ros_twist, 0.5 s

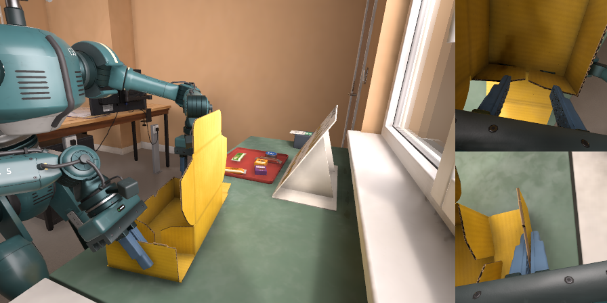R 482 -183 45, 57 5 -82, 6 -100 -2, 3. L 446 123 78, -1 -2 -100, -100 -1 1, 59. Base. Camera 722 -514 380, -26 92 -30, 96 28 3

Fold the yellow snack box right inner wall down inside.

right_twist: {linear: {x: -0.002, y: 0.046, z: 0.094}, angular: {x: 0.00, y: 0.00, z: 0.00}}
right_gripper: {position: 0.000}
left_twist: {linear: {x: 0.000, y: 0.000, z: 0.000}, angular: {x: 0.00, y: 0.00, z: 0.00}}
left_gripper: {position: 0.058}
cmd_vel: {linear: {x: 0.000, y: 0.000}, angular: {z: 0.000}}
